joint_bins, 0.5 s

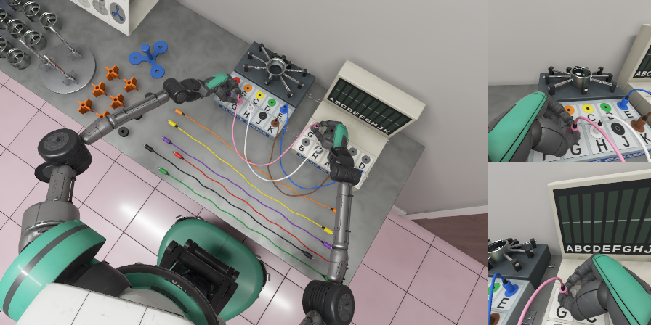R joints 53 22 -51 57 64 -31 37, 684 -78 889, 12 67 -73, 99 -15 3, 1, tips 20 36 124, 17 58 126, 7 45 63, -10 43 56, -22 42 51. L joints 54 48 -65 73 89 -25 29, 630 200 891, 11 -65 -75, -99 -13 -2, 0, tips 17 -37 124, 17 -59 126, 7 -45 63, -11 -43 57, -22 -41 51. Torso joints 312. Base. Camera 274 -58 1877, 18 12 -98, 54 -84 0

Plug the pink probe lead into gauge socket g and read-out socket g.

128 136 129 147 117 120 145 0 129 118 133 126 138 134 128 128 128 128 128 128 128 128 128 131 136 127 141 119 125 143 0 128 128 128 128 128 128 128 128 128 128 128 128 128 128 128 128 128 128 128
